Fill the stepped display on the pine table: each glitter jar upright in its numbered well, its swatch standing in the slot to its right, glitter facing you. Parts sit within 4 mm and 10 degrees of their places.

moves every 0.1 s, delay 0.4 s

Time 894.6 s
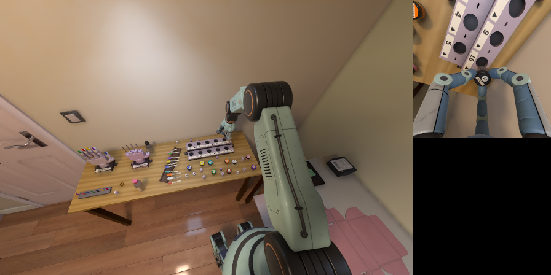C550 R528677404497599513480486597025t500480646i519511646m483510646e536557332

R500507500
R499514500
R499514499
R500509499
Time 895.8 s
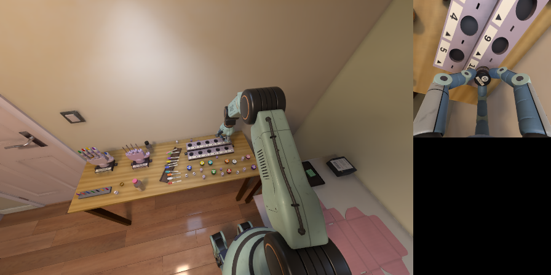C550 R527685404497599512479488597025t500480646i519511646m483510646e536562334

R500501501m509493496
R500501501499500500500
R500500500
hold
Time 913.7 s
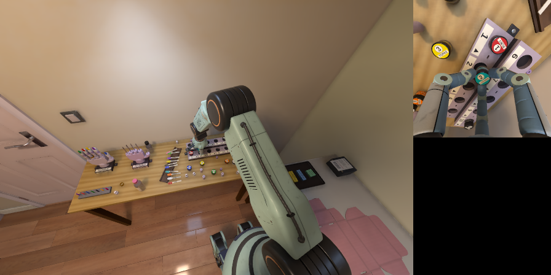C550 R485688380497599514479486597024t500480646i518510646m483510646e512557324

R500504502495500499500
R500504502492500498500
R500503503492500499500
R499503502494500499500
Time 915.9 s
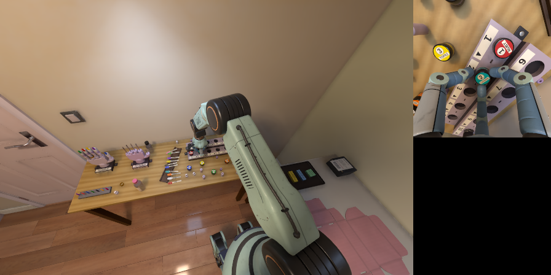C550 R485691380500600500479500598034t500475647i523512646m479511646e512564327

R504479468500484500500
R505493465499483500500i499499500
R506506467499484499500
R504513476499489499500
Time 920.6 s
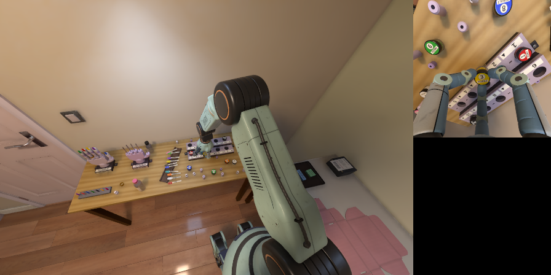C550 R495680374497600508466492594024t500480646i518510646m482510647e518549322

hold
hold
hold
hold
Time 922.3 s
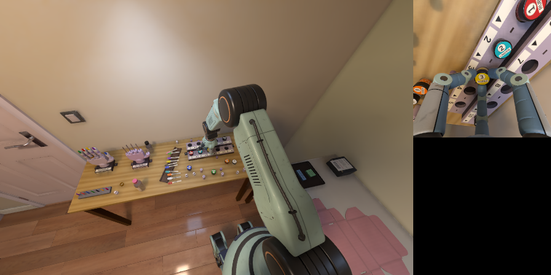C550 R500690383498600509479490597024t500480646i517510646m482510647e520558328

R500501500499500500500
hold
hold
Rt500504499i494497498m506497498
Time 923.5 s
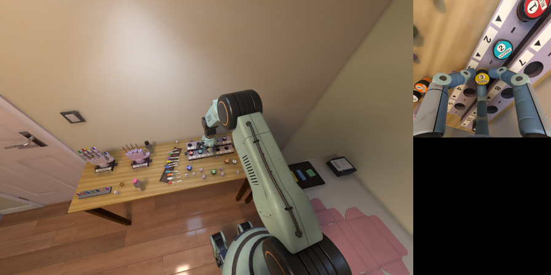C550 R500691383500600500479500598029t500477647i519511647m480511647e519562330

R500493500
R504487498t500496500i506505501m494505501
R512480495t500495500i504503500m496503500
R521478491i502501500m498501500
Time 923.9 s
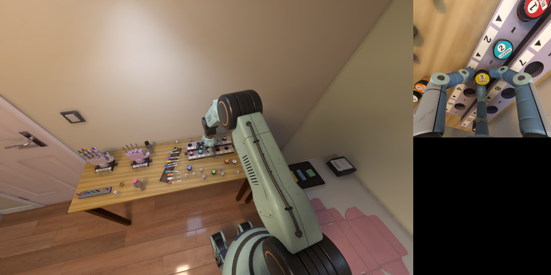C550 R500691383500600500479500598032t500476647i521511646m479511646e520562330

R531480486
R537484483
R541488482
R543491481m501500500
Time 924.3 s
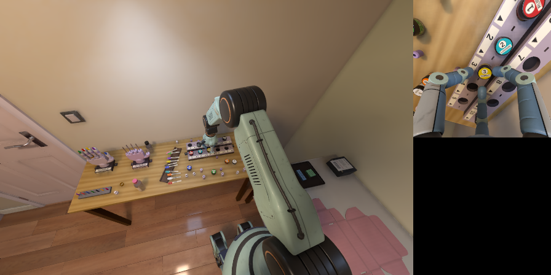C550 R503684382500600501479499598043t500472647i526515647m474515647e523554327

R542494481
R543496481
R544497480
R543499480
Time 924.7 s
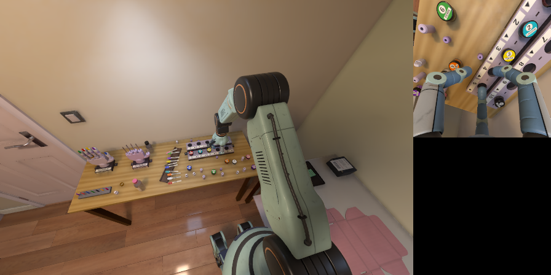C550 R520678375499600501479499598043t500471647i525515647m474515647e532544323

R542501481
R543503481
R543505481
R540508482
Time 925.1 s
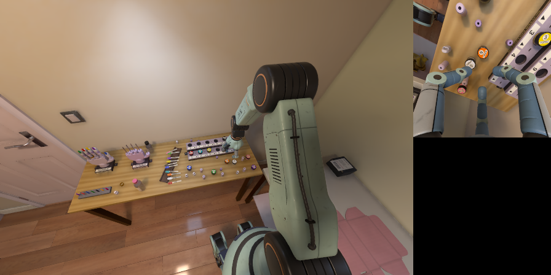C550 R539676367499600501479499598043t500471647i525515647m475515647e542539321

R537512483
R530513486
R520511491
R511507495
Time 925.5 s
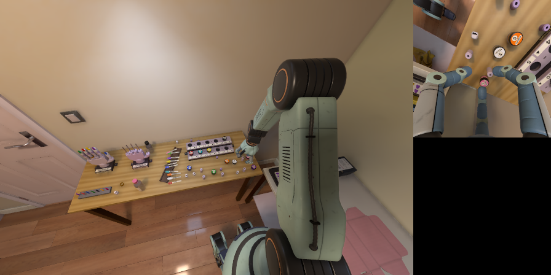C550 R557678359499600500479499598043t500471647i525515647m475515647e552537320

R504503498
hold
hold
R500504501
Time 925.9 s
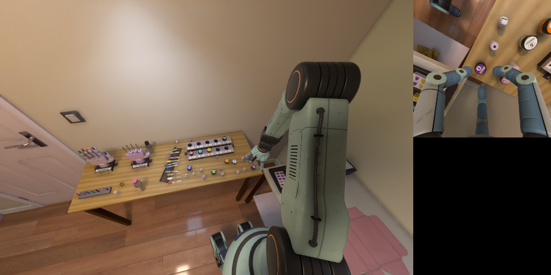C550 R569683353499600500479500598043t500471647i525515647m475515647e558540321

R500509502
R500515503
R500518502
R500519501
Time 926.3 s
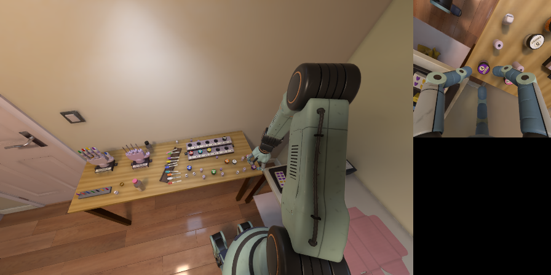C550 R569683353500600500479500598043t500471647i525515647m475515647e558541322

R500517501
R500512501
R500507500
hold
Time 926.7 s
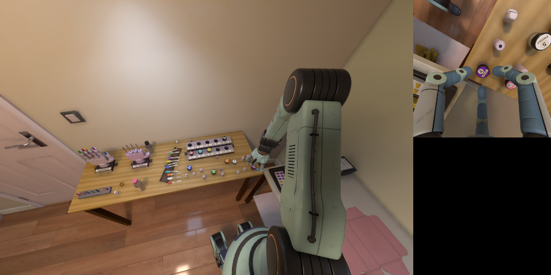C550 R569690354500600500479500598043t500471647i525515647m475515647e559547326

hold
hold
Rt500505500i496497500m505497500
hold
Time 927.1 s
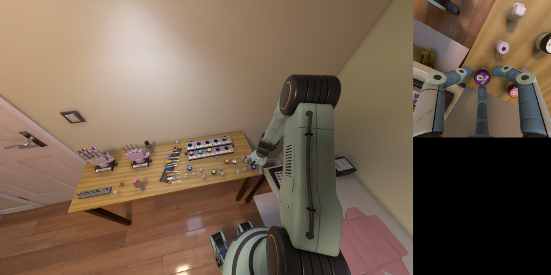C550 R569695354500600500479500598043t500471647i525515647m475515647e559550328

Rt500505500i495497500m505497500
Rt500505500i495497500m505497500
Rt500505500i495497500m505497500
Rt500505500i495497500m505497500
Rt500501499i498499499m502499499
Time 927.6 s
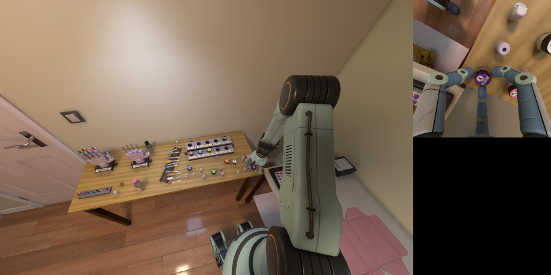C550 R569695354500600500479500598034t500475647i522513647m479513647e559550327

Rt500504498i494497497m506496497
Rt500507497i490494495m510494495
Rt500509496i488493494m512493494
hold
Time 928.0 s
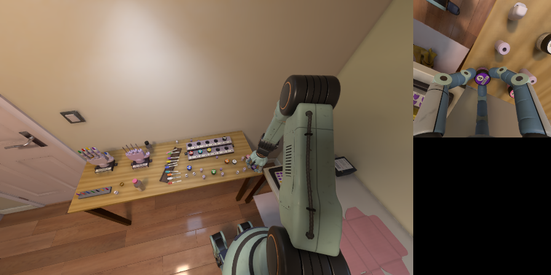C550 R569694354500600500479500598026t500479647i519511648m482511648e559549327

hold
R499495501
R498489502
R493480505
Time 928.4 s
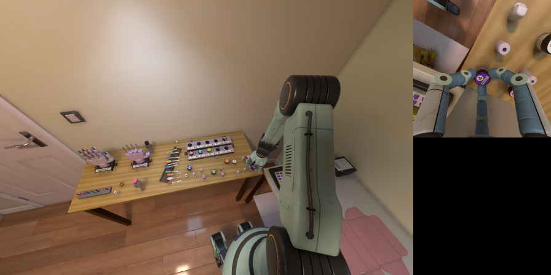C550 R569695354500600500479500598025t500480646i518510646m483510647e559550327

R486473509
R477472514501500500500
R469476518502500500500
R465484521503500501500
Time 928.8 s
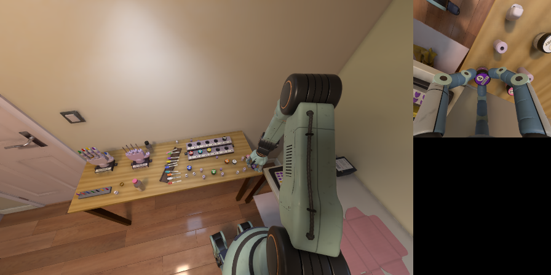C550 R569691355500600500479500598024t500480646i518510646m483510647e558546325

R462491523503500501500
R461496524503500501500
R460498524503500501500
R461498523504500501500
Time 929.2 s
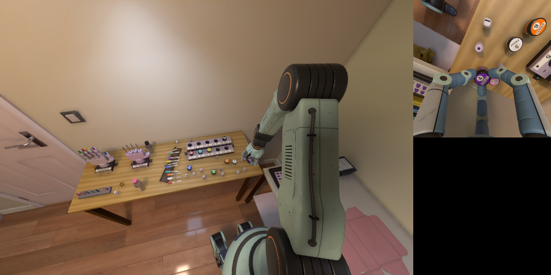C550 R558680362500600503479497598024t500480646i518510646m483510647e550539322

R461499524504500501500
R462501524503500501500
R461505524503500501500
R465511521503500501500
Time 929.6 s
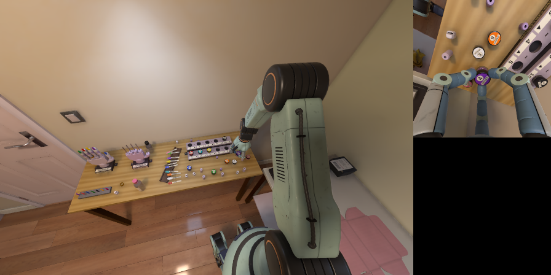C550 R542678370499600506479494598024t500480646i518510646m483510647e543541322

R468515519503500501500
R477514514
R487511508
R495506503
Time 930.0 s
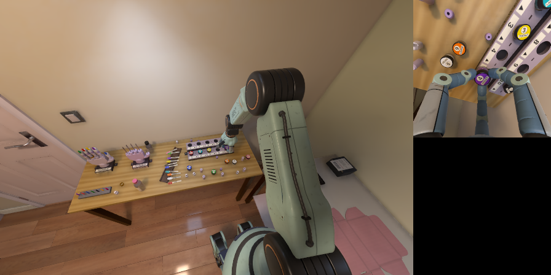C550 R523680382498599511479488597024t500480646i518510646m483510647e532548326

R499502501
hold
hold
R500503499t500508497m512495494
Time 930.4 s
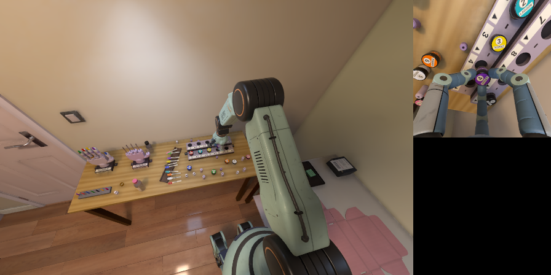C550 R515685387497599513479487597024t500480646i518510646m483510647e528553328

R500506499
R500507499
R500506499
R500506498
R500505498
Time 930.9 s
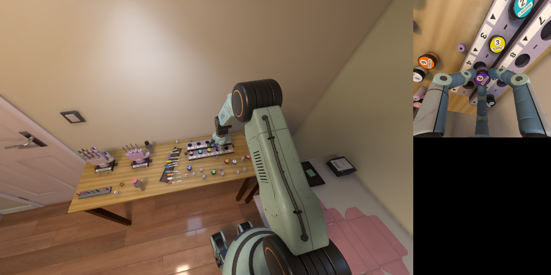C550 R515686387497599513479486597024t500480646i518510646m483510646e528554329

R501504498499500500500
R501503499497500500500
R500504501495500499500
R499504503492500498500
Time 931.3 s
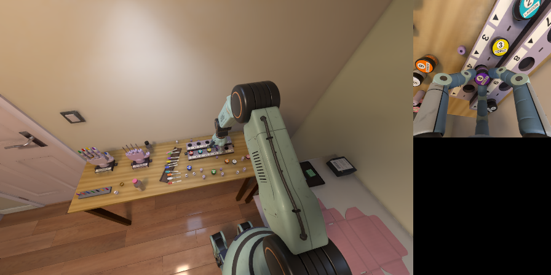C550 R515689386497599513479486597024t500480646i518510646m483510646e528556329

R499503503492500498500
R500502502494500499500
R500501501496500500500
hold
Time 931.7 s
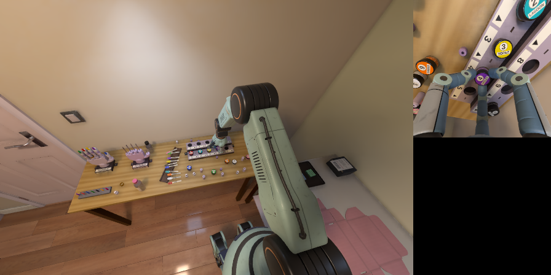C550 R515691386498600508479492597024t500480646i518510646m483510646e528559331

Rm510494495
hold
R500501500500500500500t500506497i491496496m508496496
Rt500502499i497499499m503499499
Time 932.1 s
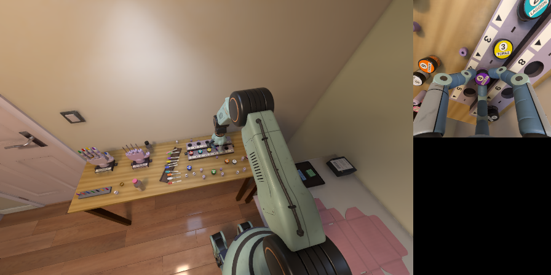C550 R515691387500600500479500598024t500480646i518510646m483510646e528562332

Rt500499500i501501500m499501500
Rt500497500i503502500m498502500
Rt500496500i504502500m497502500
hold
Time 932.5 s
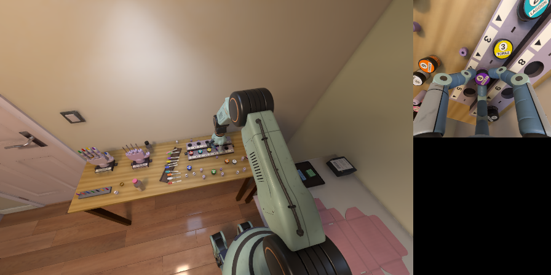C550 R515691387500600500479500598025t500479646i518510647m483510646e528562332

Rm497502500
hold
Ri502502500m497503500
R500496500m497503501
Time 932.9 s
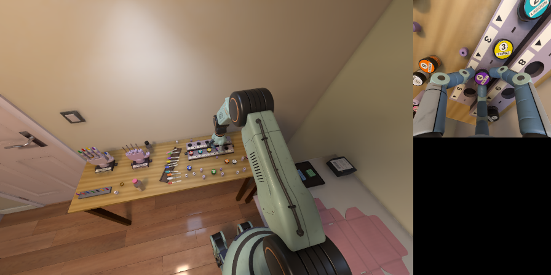C550 R515691387500600500479500598031t500475646i521511646m481511646e528562332

R501491500500501500500t500496500i505504500m494505501
R504482496500504500500i503503500m494504501
R509475491500509500500m497502500
R515474485500517500500m499500500
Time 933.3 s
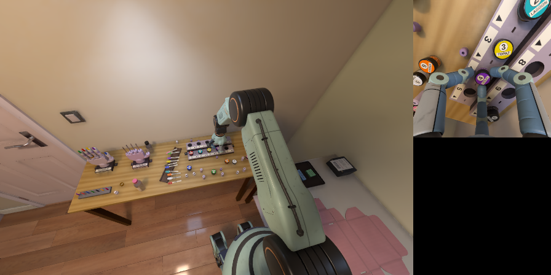C550 R515691387500600500479500598034t500475646i523512646m479512646e528561332

R521478480499524500500
R524484477499528500500
R525491476500529500500
R525497475500529500500
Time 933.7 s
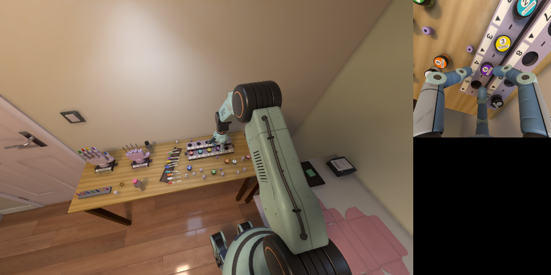C550 R519681383500600500493500600043t500471646i526515646m474516646e530552328

R526502475499530500500
R525509476499528500500
R522514479500523499500
R517515484500516499500
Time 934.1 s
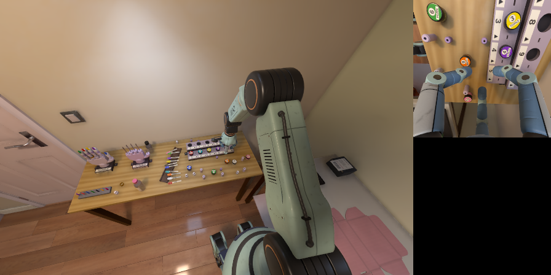C550 R529677373499600501535500594043t500471646i526515646m474515646e536543323

R510512490499509500500
R505506495499504500500
R502502498500501500500
hold
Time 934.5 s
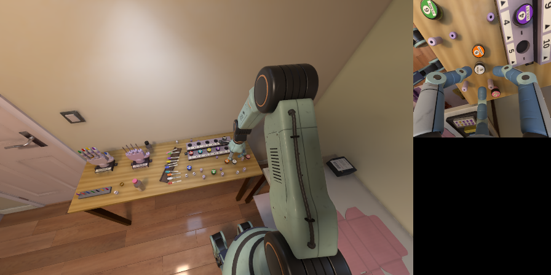C550 R539682364500600500565500576043t500471646i526515646m474515646e540542323

hold
R499506501
R499513502
R499520502
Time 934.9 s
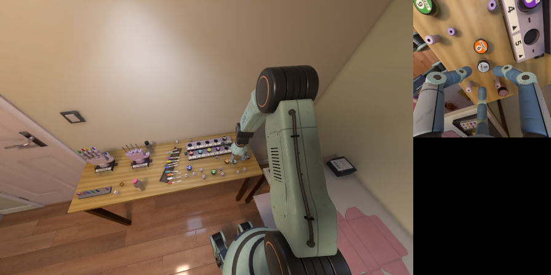C550 R540683363500600500568500573043t500471646i526515646m474515646e541543324

R499522501
R499518501
R500512501
R500506500
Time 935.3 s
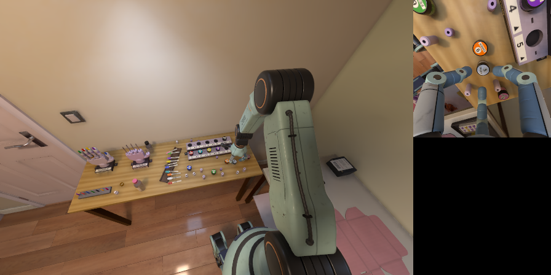C550 R540688363500600500568500573043t500471646i526515646m474515646e541547326

hold
hold
Rt500505500i496498500m504497500
hold
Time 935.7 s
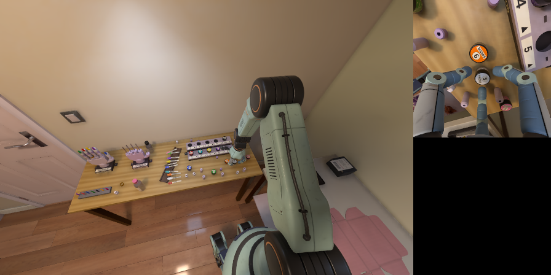C550 R540694363500600500568500573043t500471646i526515646m474515646e540551329

Ri496498500m504498500
Rt500505500i496498500m504498500
Ri496498500m504498500
Rt500505500i496498500m504498500
Rt500505500i496497500m504497500
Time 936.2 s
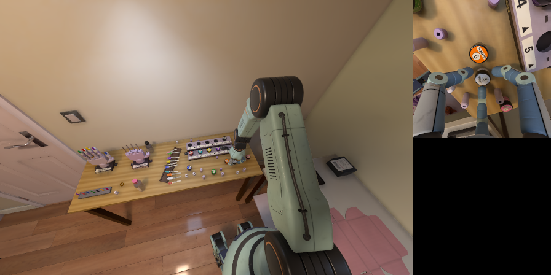C550 R540694363500600500568500574036t500475646i523513646m477513647e540551329

Rt500499500i496497500m500499500
Rt500502498i497498498m504498498
Rt500506497i493496496m508495496
hold
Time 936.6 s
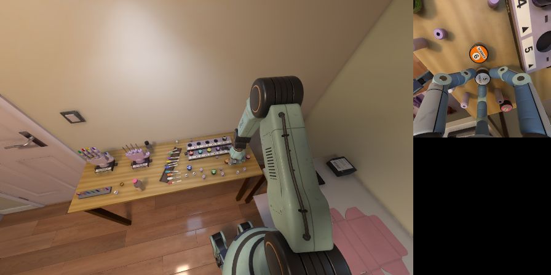C550 R540694363500600500568500574027t500480647i519511647m481511647e540551329

hold
R500495500
R500489501500499500500
R500482504501495500500m508496497
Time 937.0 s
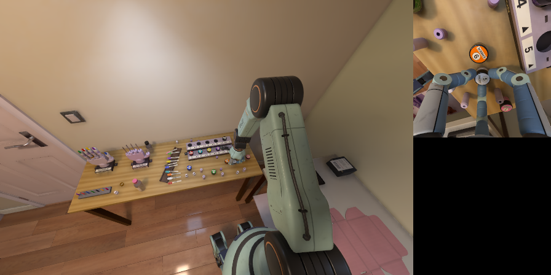C550 R540694363500600500568500574025t500480646i518510646m482510646e540551329

R500477507501490499500
R498475513502485499500t500506498i493496497m508496496
R496479517503480499500
R494484520503477499500m509495496
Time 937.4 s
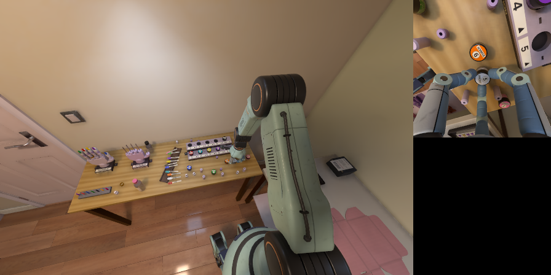C550 R540690364500600501565500576025t500481646i518511646m482510646e540548327

R492488522503477499500t500507497
R490492523503477499500i491495496
R489496523504477499500
R489500524504476499500m510494496
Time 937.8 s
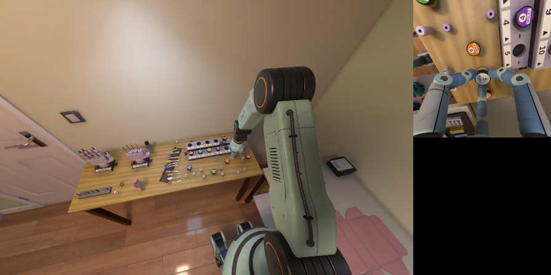C550 R538681371500600505542496591025t500481646i518510646m482510646e540543324

R490504523503477499500t500507497
R491510521503479499500t500508497
R491513519503482500500i490495496m510494495
R494514513502488500500
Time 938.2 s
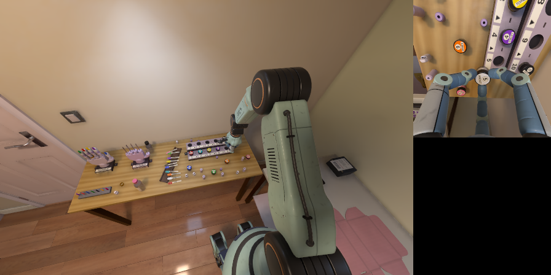C550 R534678381499600510508490599025t500481646i518510646m482511646e538545325

R496511508502493500500
R498506504
hold
hold
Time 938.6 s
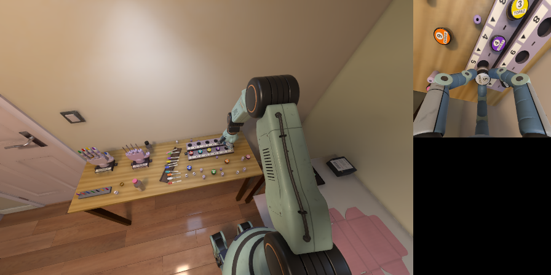C550 R530683389497599512482487597024t500481646i518511646m482510646e537552329

hold
R501503499
R501506498
R500507498
R500507498
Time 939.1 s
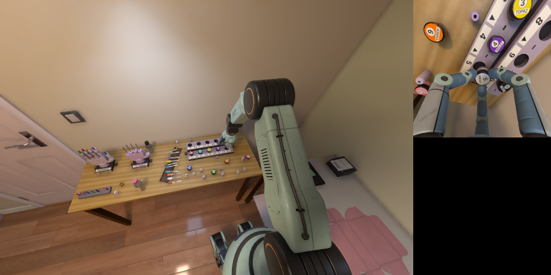C550 R529685390497599514479486597024t500481646i518511646m482510646e537553330

R500506498
R501505498
R501504499499500499500
R500503500497500499500
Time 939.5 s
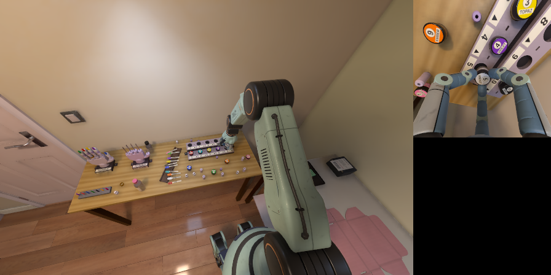C550 R530687390497599514479486597024t500481646i518511646m482510646e537555330

R499503501494499499500
R499504503492500499500
R499504503492500498500
R500502502494500498500
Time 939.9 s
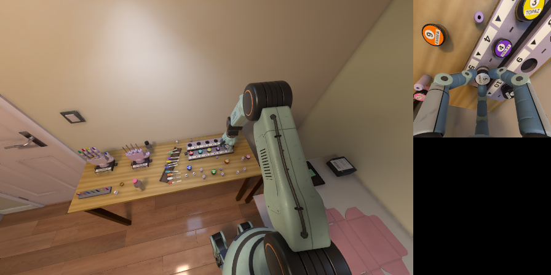C550 R530689389498599513479487597024t500481646i518511646m482510646e536557331

R500501501497500499500
R500500501499500500500
R500500500
hold
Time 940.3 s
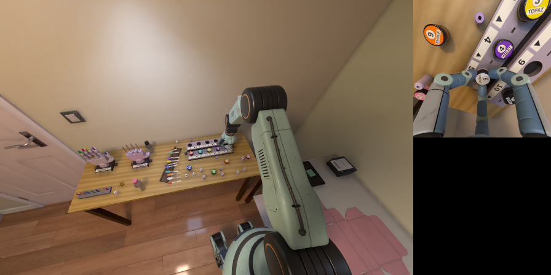C550 R529691390500600502479498598024t500481646i518511646m482510646e536562333

hold
hold
Rt500504499i495497498m505497498
Rt500499500i499500500m501500500
Rt500498500i502501500m498501500
